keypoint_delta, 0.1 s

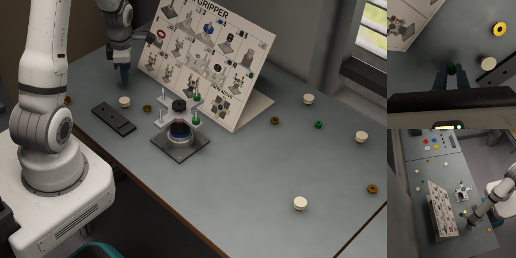R -212 1017 1232, 0 100 0, 8 0 -100, 17. Base. Camera 1068, 0 71 70, 100 0 0

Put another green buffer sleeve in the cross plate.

R524468467500500494499500505 B500500500
